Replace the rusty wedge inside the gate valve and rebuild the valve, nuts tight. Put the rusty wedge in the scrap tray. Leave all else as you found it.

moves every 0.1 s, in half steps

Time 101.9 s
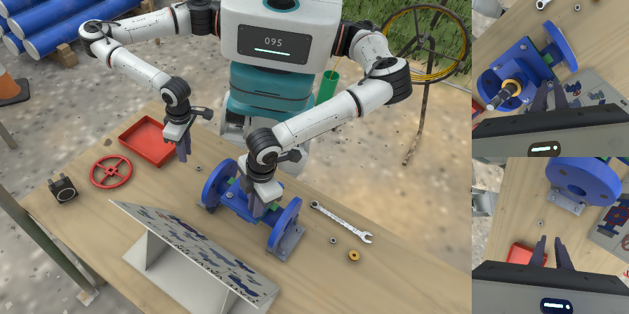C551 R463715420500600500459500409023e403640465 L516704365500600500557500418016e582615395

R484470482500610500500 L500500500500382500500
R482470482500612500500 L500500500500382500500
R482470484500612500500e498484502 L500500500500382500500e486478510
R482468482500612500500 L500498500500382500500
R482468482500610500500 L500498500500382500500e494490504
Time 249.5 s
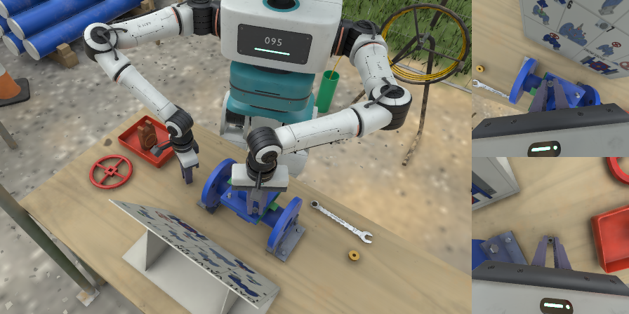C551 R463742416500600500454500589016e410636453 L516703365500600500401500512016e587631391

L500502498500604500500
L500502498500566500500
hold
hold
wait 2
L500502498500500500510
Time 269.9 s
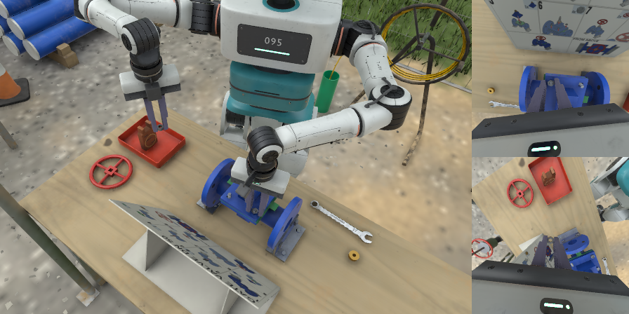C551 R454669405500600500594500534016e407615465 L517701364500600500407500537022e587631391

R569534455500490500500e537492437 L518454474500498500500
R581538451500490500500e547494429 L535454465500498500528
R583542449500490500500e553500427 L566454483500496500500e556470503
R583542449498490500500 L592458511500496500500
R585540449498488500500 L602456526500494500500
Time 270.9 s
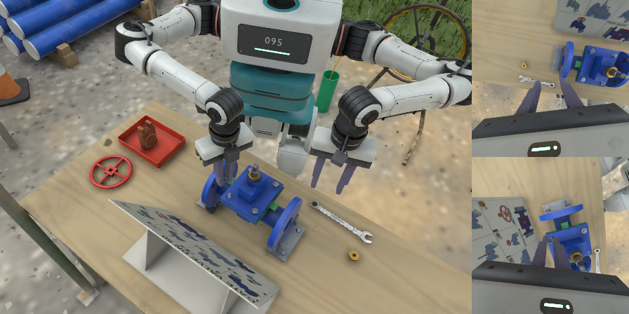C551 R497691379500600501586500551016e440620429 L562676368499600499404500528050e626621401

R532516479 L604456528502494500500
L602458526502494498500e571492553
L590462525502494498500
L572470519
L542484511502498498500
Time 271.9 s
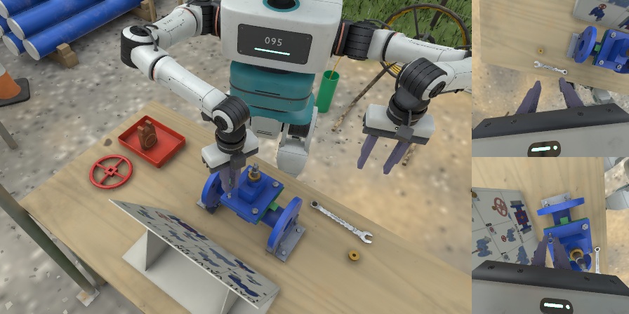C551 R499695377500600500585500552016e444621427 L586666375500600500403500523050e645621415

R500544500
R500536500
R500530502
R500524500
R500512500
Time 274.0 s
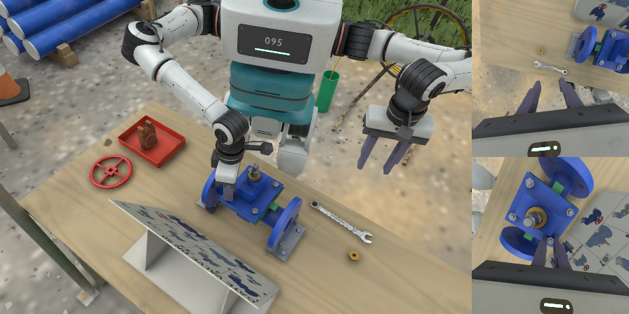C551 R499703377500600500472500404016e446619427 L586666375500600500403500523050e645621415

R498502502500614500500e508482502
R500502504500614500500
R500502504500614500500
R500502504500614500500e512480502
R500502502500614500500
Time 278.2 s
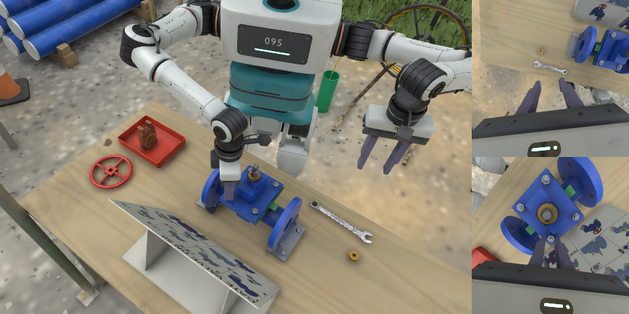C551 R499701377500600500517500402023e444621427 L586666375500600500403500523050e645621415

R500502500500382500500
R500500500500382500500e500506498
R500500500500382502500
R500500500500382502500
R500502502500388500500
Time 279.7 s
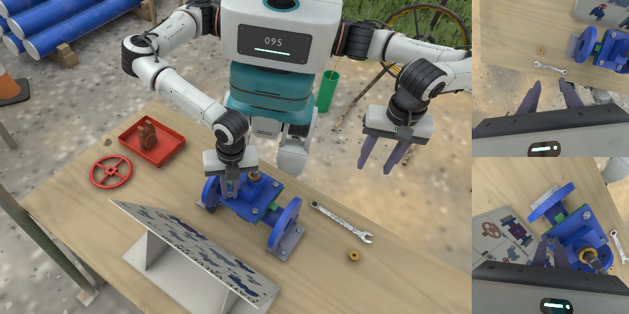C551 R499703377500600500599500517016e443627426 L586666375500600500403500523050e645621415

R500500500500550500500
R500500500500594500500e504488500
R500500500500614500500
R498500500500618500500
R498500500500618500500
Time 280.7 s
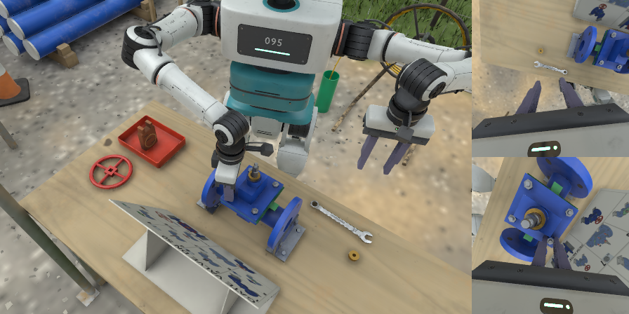C551 R500703377500600500469500405016e445621427 L586666375500600500403500523050e645621415

R498500502500618500500e508480502
R498500502500618500500
R498500504500618500500
R498500504500618500500
R498500504502618500500
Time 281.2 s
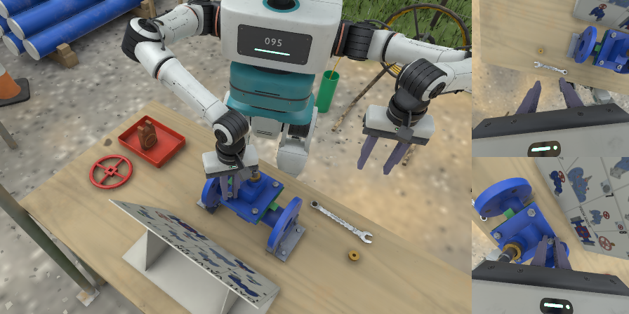C551 R499704377500600499401500486016e447617427 L586666375500600500403500523050e645621415

R498500504502618500500e514476502
R500500504500618500500
R500500504500618500500
R500500504502620500500
R500500504502610500500
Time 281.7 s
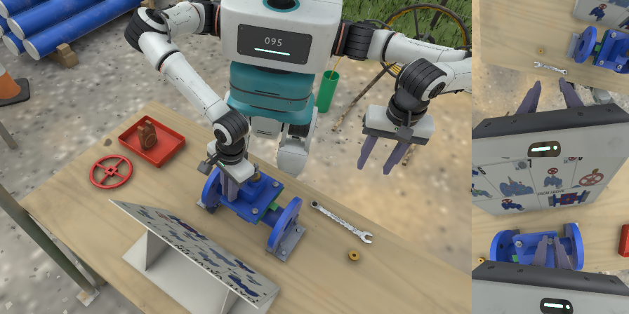C551 R499704377500600500444500583016e450611428 L586666375500600500403500523050e645621415

R500500504500568500500
R500500502500524500500
hold
hold
R500500502502500500510
R500500502502500500507
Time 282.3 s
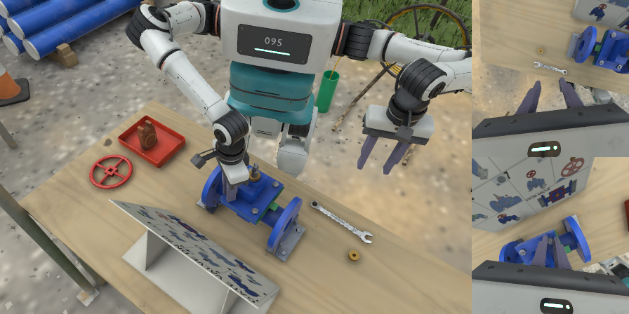C551 R499704377500600500462500592016e451609428 L586666375500600500403500523050e645621415

hold
hold
hold
hold
R500496500500490500500
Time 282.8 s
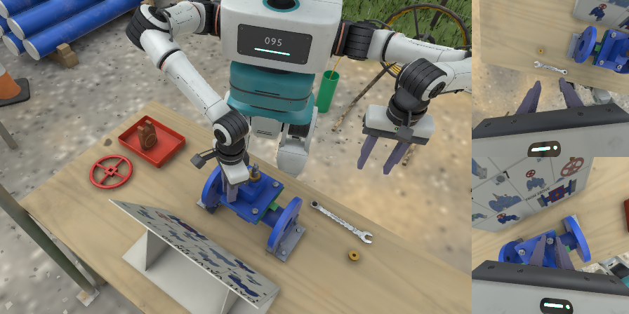C551 R499704377500600500461500592023e451610428 L586666375500600500403500523050e645621415

R498488500500470500500
R496488500500442500500
R496494500500412500500
R500500500500394500500
R500500500500388500500e490514498
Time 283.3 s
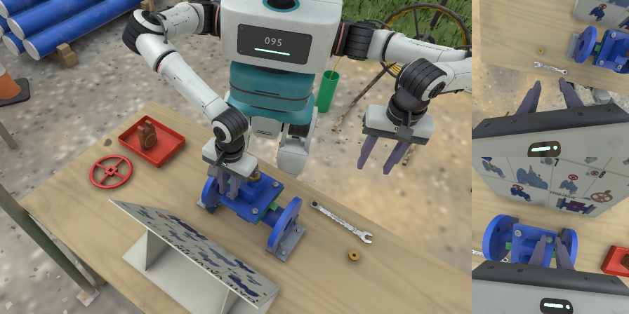C551 R499702377500600500409500542023e448612428 L586666375500600500403500523050e645621415

R500500500500386500500
R500498500500386500500
R500500500500386500500
R500500500500386500500
R500500500500386500500
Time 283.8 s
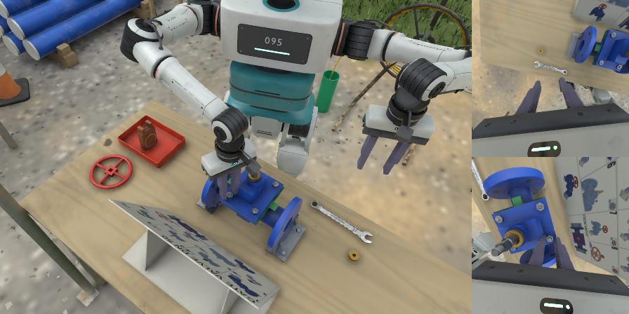C551 R499702377500600500414500449023e446617428 L586666375500600500403500523050e645621415

R500500500500388500500
R500502500500388500500e498510498
R500500500502386500500
R500500500500386500500
R500500500500386500500
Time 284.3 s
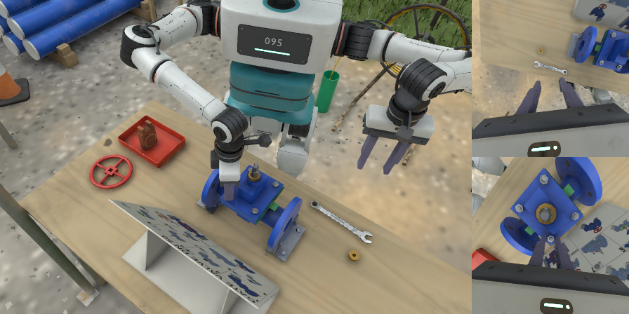C551 R499702377500600500514500401023e444621427 L586666375500600500403500523050e645621415

R500500500500386500500
R500500498500388500500
R500502500500386500500e500506498
R500500500500386500500
R502502500500404502500
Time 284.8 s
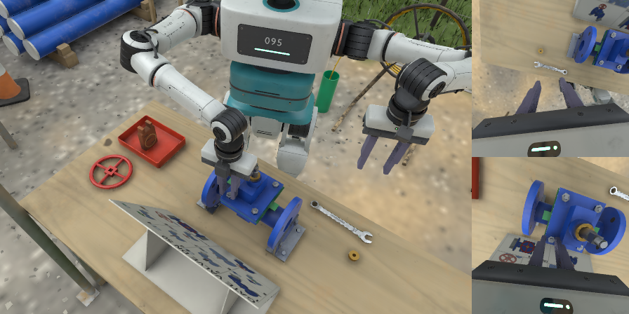C551 R499702377500600500590500456023e443624427 L586666375500600500403500523050e645621415

R504510500500434502500
R504512500500464500500
R502506500
R500502500500498500477
hold
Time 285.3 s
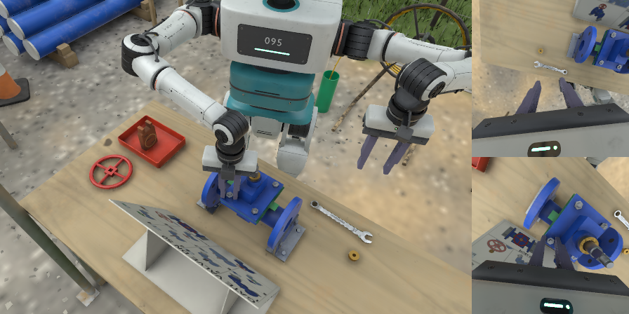C551 R499703377500600500599500487023e443626426 L586666375500600500403500523050e645621415

hold
hold
hold
hold
R500500500500526500500
R500500500500574500500
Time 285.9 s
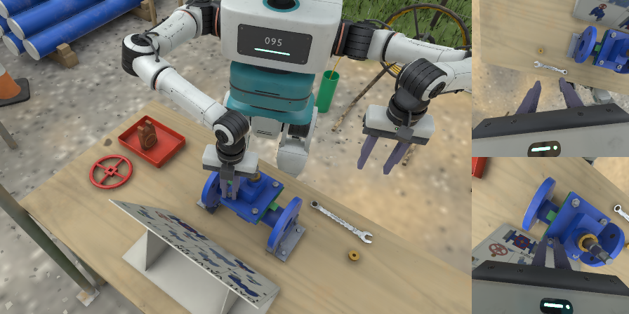C551 R499704377500600500596500472016e443626426 L586666375500600500403500523050e645621415

R500500500500608500500
R498500500500616500500
R498500500500618500500e504482502
R498500502500618500500
R498500502500618500500
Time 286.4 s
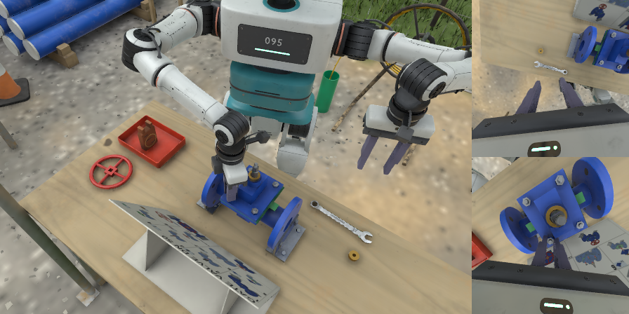C551 R499704377500600500518500402016e445623427 L586666375500600500403500523050e645621415

R498500502500618500500
R498500502500618500500
R498500502500620500500
R498500502500620500500e508478502
R498500502500618500500
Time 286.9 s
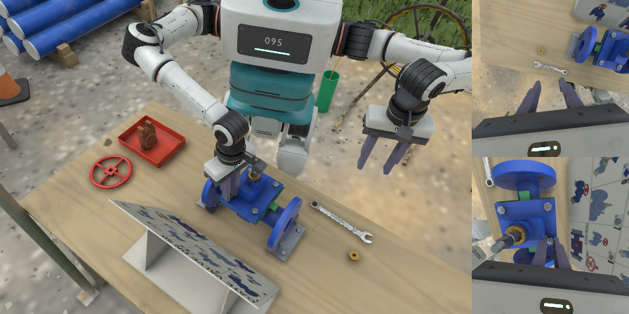C551 R499704377500600500419500441016e446619427 L586666375500600500403500523050e645621415

R498500502500618500500
R498500504500618500500
R498500504500618500500
R500500504500618500500
R500500504502618500500e516476502
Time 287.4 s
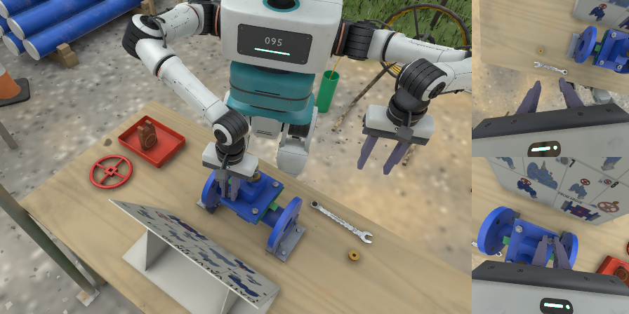C551 R499704377500600499412500547016e448615428 L586666375500600500403500523050e645621415

R500500504502618500500
R500500502500592500500
R500500502500544500500
hold
hold
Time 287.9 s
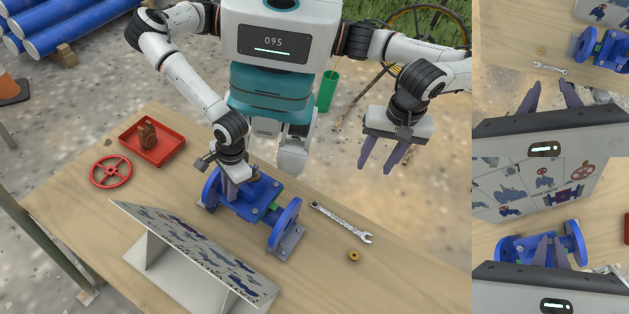C551 R499704377500600499448500585016e450611428 L586666375500600500403500523050e645621415

R500500502502498500510
R500500502502498500507
R500500502500500500500
hold
R500498500500496500500
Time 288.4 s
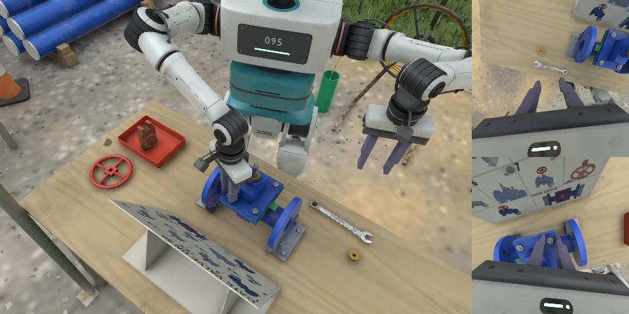C551 R499704377500600500447500585023e450611428 L586666375500600500403500523050e645621415

R498492500500480500500
R496488500500460500500
R496490500500428500500
R498496500500400500500
R500500498500388500500
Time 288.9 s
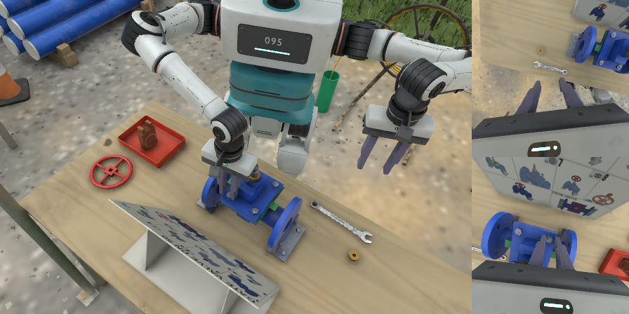C551 R499702377500600500412500547023e447613428 L586666375500600500403500523050e645621415

R500502500500386502500
R500502500500388500500
R500500500500386500500e494514498
R500500500500386500500
R500500500500386500500
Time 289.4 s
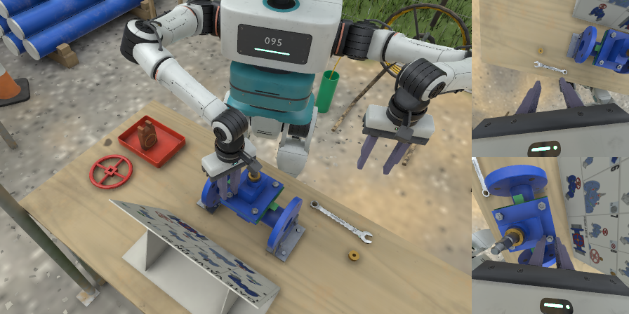C551 R499702377500600500417500445023e445618427 L586666375500600500403500523050e645621415

R500500500500386500500
R500500500500388500500
R500500500500388500500e498508498
R500500500502386500500
R500500500500386500500
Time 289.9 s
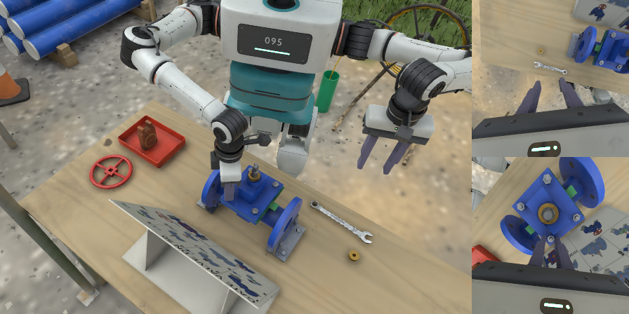C551 R499702377500600500519500402023e444622427 L586666375500600500403500523050e645621415

R500500500500386500500
R500500500500386500500
R500500500500386502500
R500500500500386500500
R502502500500392500500e500502500
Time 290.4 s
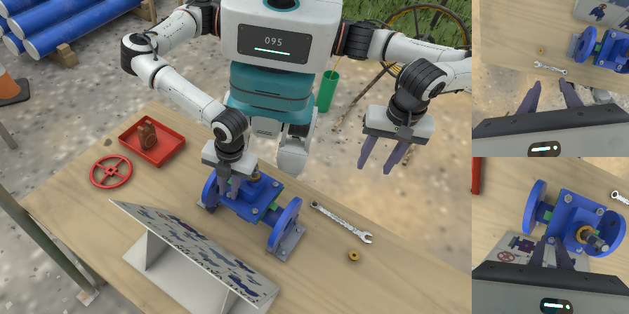C551 R499702377500600500595500470023e443626427 L586666375500600500403500523050e645621415

R502506500500420500500
R504510502500450502500
R504508500500476500500
R502504500500492500477
R500500500500500500500
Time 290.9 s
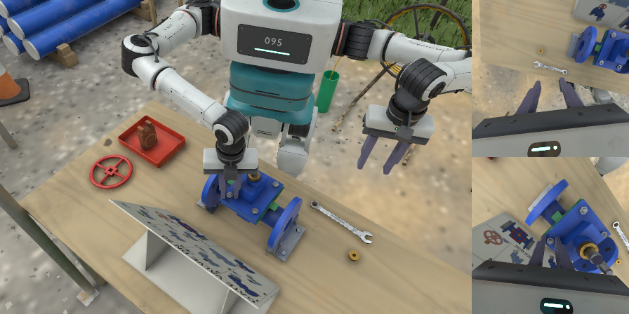C551 R499704377500600500600500503019e443627426 L586666375500600500403500523050e645621415

hold
hold
R500500500500508500500
R500500500500546500500
R500500500500588500500
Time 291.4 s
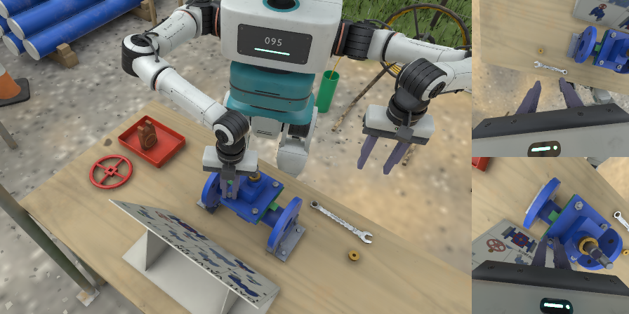C551 R499704377500600500598500479016e443626426 L586666375500600500403500523050e645621415

R500500500500606500500
R498500500500610500500
R498500500500610500500
R498500500500610500500e502486502
R498500500500610500500
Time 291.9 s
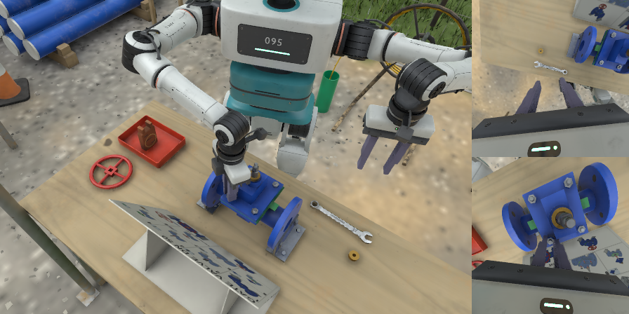C551 R500704377500600500532500405016e444624426 L586666375500600500403500523050e645621415

R498500500500610500500
R498500502500610500500
R498500502500610500500
R498500502500610500500e506482502
R498500502500608500500
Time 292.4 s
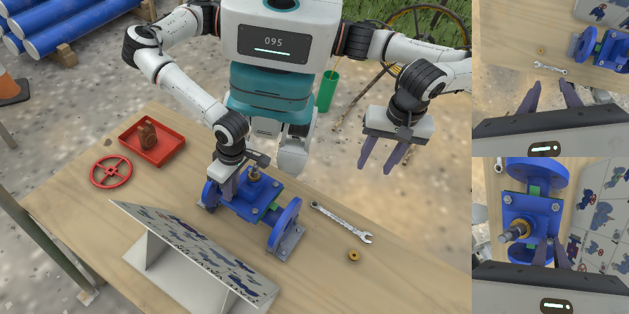C551 R499704377500600500434500425016e445621427 L586667375500600500403500523050e645621415

R498500504500608500500
R498500504500610500500
R498500504500610500500
R498500504502610500500e510480502
R498500504502610500500
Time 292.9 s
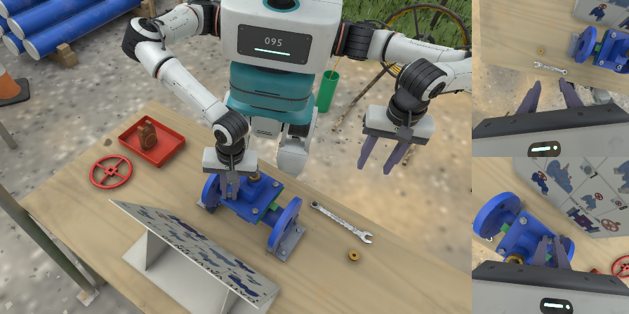C551 R499704377500600500402500518016e447617427 L586666375500600500403500523050e645621415

R500500504502610500500
R500500504500610500500
R500500504500610500500
R500500504502608500500
R500500504502608500500
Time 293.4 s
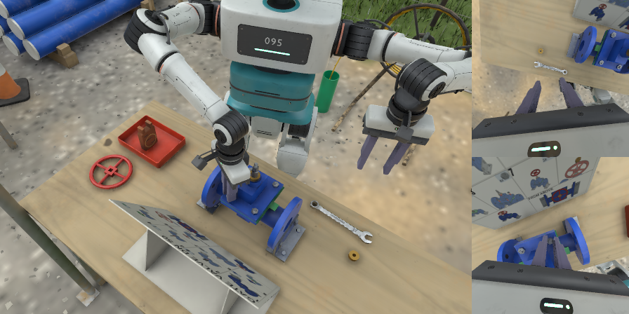C551 R499704377500600500466500594016e450612428 L586666375500600500403500523050e645621415

R502500504500610500500e518476504
R502500502500602500500
R502500502500564500500
R500500502502526500500
hold
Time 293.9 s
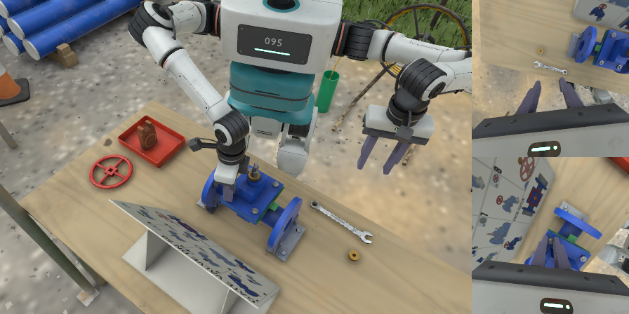C551 R499704377499600500523500597016e453608429 L586666375500600500403500523050e645621415

hold
R500500502500504498510
R500500502500502500506
R500500502500502500500
hold
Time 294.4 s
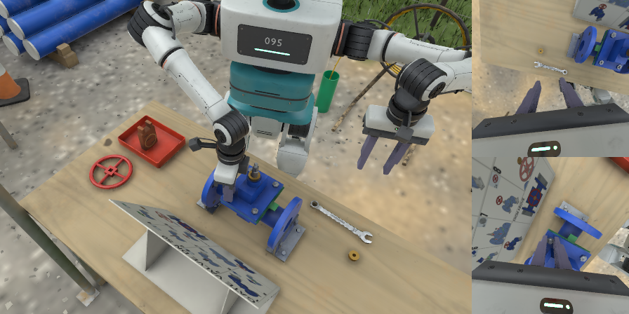C551 R499704377500600500524500597023e453608429 L586666375500600500403500523050e645621415

hold
hold
R500496498
R496480498
R488462500
R464458505
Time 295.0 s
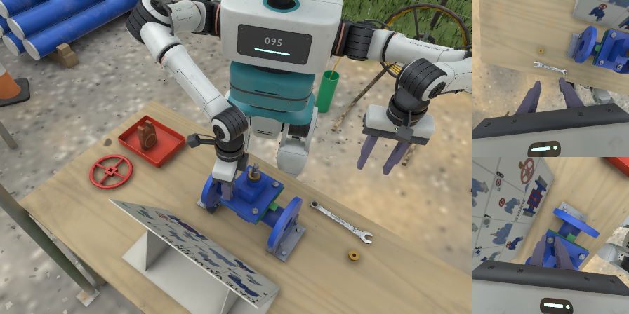C551 R498700377500600500525500597022e451606430 L586666375500600500403500523050e645621415

R438464509500496500540
R414486523500490500500
R403508540502486500500
R401524548502484500500
R403534548500484500500e417522549
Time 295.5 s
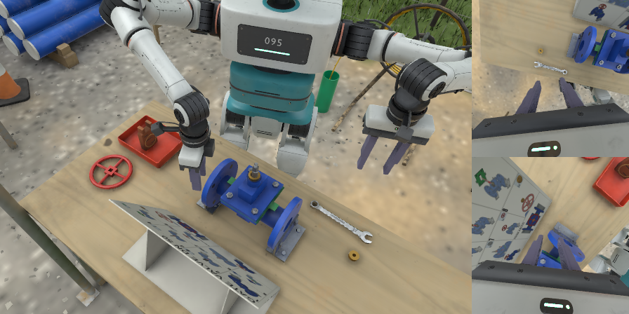C551 R475698385500600500515500599050e433604441 L586666375500600500403500523050e645621415

R405540548500484500500e411546551
R405542548502484502500e415556555
R405542546500484502500e423558561
R405542546500484502500e435548565
R405544546500484500500e441550571
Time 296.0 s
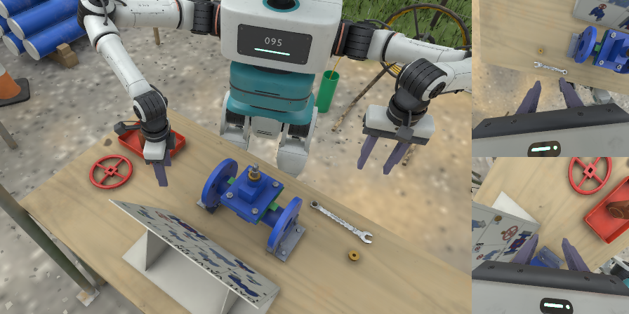C551 R452708396500600499501501600062e411617458 L586666375500600500403500523050e645621415

R405544546502484500500e449552571
R405542546502484502500e459550569
R405542546500484502500e465544575
R405542546500484500500
R403542546500482500500
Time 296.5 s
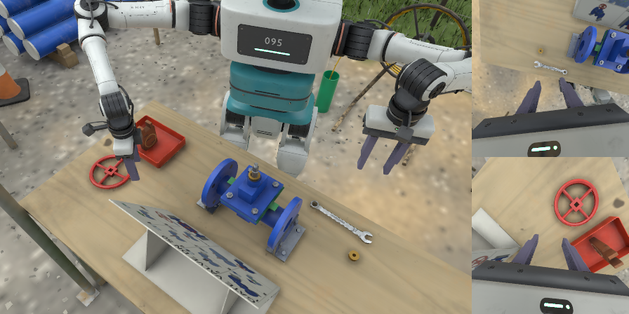C551 R423721410500600500484500599062e399630478 L586666375500600500403500523050e645621415

R405544546500482502500
R407542544500484502500
R415538541500486502500
R431530535500488502500
R460518521
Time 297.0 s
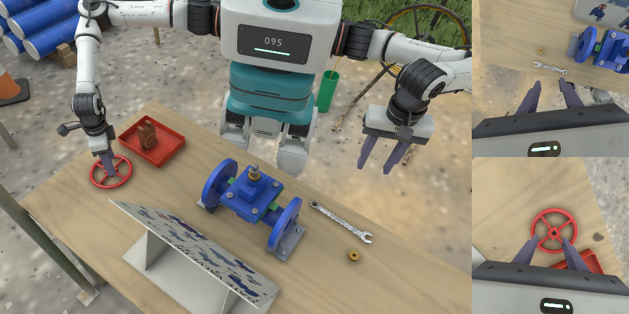C551 R399732422500600500470500595062e397636492 L586666375500600500403500523050e645621415

hold
R498500500500500500500
hold
hold
R502524498
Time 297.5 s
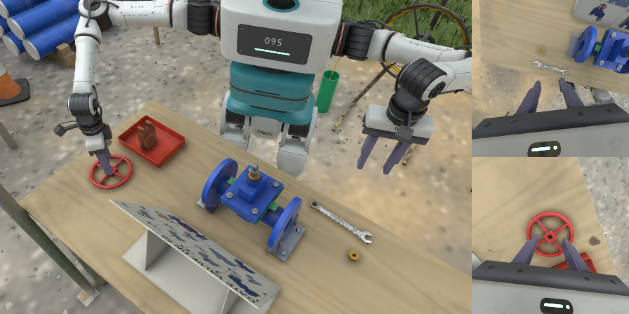C551 R397732423500600500469500595062e397636492 L586666375500600500403500523050e645621415

R502546496
R500546498
R500532500
R500516500
hold
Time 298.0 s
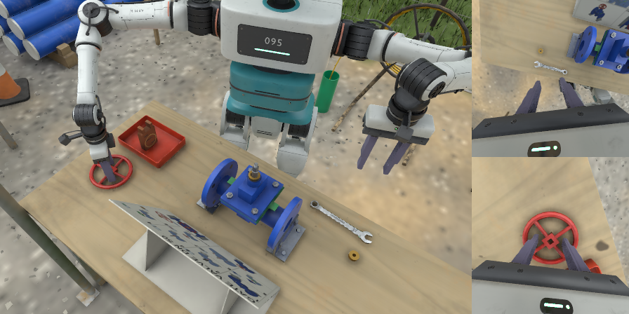C551 R397742422500600500469500595062e397638488 L586666375500600500403500523050e645621415

R500500500
R500500500500500500460
R500500500500500500460
R500500500500498500460
hold
R500500500500500500500
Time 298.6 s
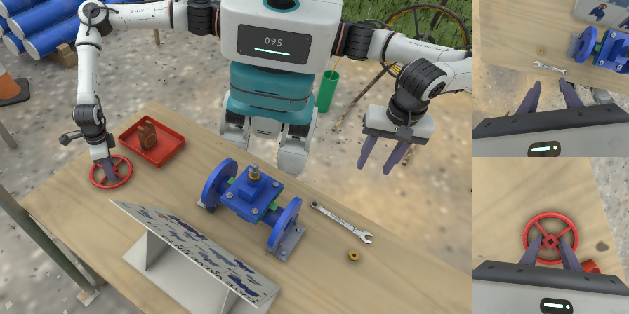C551 R397742422500600500468500595045e397638488 L586666375500600500403500523050e645621415

R500500500500500500460
R500496500500500500490
R500472500500500500490
R502440498500502500490
R508410494
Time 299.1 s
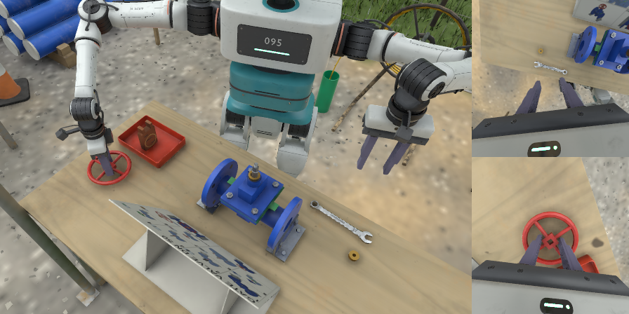C551 R397736422500600500469500595045e397637491 L586666375500600500403500523050e645621415

R516392494500504500500
R520388492500506500500
R522390492500508500500
R524390492500508500500
R524390490500508498500
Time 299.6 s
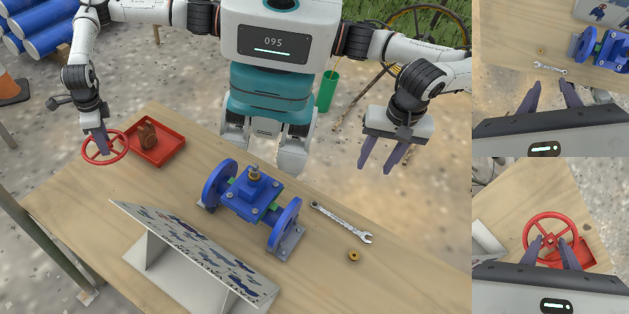C551 R403704420500600500475500597045e397633495 L586666375500600500403500523050e645621415

R524390490500508498500
R524392490502508500500e504468482
R526392490502506500500e506462478
R524394492500506500500e508460478
R520406494500506500500e508468480
